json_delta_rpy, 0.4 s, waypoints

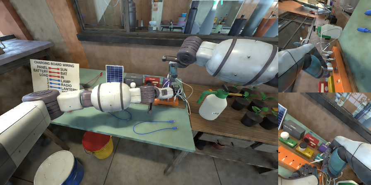R 802 -118 213, 0 -1 -100, 100 0 0, 0, tips 24 46 133, 29 63 135, 9 56 79. L 785 -86 97, 74 2 -67, -20 96 -20, 0, tips 20 -44 154, 25 -65 155, 9 -56 79. Base. Camera 231 12 582, 75 10 -66, 14 -99 0

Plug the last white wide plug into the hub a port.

{"right": {"position": {"x": 0.0, "y": 0.1, "z": 0.2}, "thumb": {"thumb_x": 0.7, "thumb_y": 3.9, "thumb_z": -2.0}, "index": {"index_x": 0.4, "index_y": -2.7, "index_z": -1.9}, "middle": {"middle_x": 0.0, "middle_y": 0.0, "middle_z": -0.1}}, "left": {"position": {"x": 2.8, "y": -1.7, "z": -3.8}, "rotation": {"roll": 0.1, "pitch": -0.1, "yaw": 0.0}, "thumb": {"thumb_x": 2.0, "thumb_y": -11.8, "thumb_z": -3.1}, "index": {"index_x": 2.0, "index_y": 12.1, "index_z": -4.0}, "middle": {"middle_x": 0.0, "middle_y": -0.1, "middle_z": 0.2}}, "base": {"forward": 0.1, "left": 0.1, "turn_left": 0.0}}
